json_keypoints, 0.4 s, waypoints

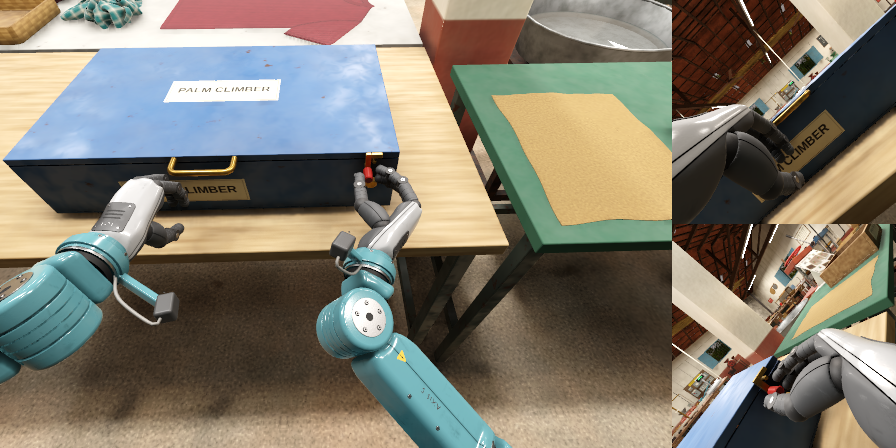R 546 -54 100, 94 33 1, 33 -94 -5, 19, tips 16 29 124, 22 62 125, 4 63 125. L 498 233 73, 57 -2 -82, -82 2 -57, 24, tips 15 -27 124, 22 -66 125, 4 -66 125. Base. Head 0 52. Camera 190 0 446, 61 0 -79, 0 -100 0
{"right": {"points": [432.6, -93.9, 98.6, 539.3, -35.9, 101.3, 552.2, -72.2, 99.4], "thumb": [15.8, 29.1, 124.4], "index": [21.9, 62.0, 125.1], "middle": [3.5, 63.3, 125.0]}, "left": {"points": [429.2, 236.3, 171.2, 479.8, 233.9, 60.2, 515.9, 232.9, 85.4], "thumb": [15.3, -27.1, 124.1], "index": [21.5, -66.1, 125.3], "middle": [4.2, -66.2, 125.3]}, "base": [0.0, 0.0, 0.000], "head": [0.000, 0.909]}

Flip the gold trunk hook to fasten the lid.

{"right": {"points": [428.3, -92.0, 98.9, 532.6, -27.2, 101.3, 550.3, -77.3, 98.9], "thumb": [15.1, 23.3, 124.3], "index": [21.0, 70.5, 125.4], "middle": [4.0, 70.7, 125.2]}, "left": {"points": [429.2, 236.3, 171.2, 479.9, 234.0, 60.2, 515.9, 233.0, 85.4], "thumb": [15.2, -27.2, 124.1], "middle": [5.0, -65.9, 124.9]}, "base": [-0.2, 0.1, 0.000]}
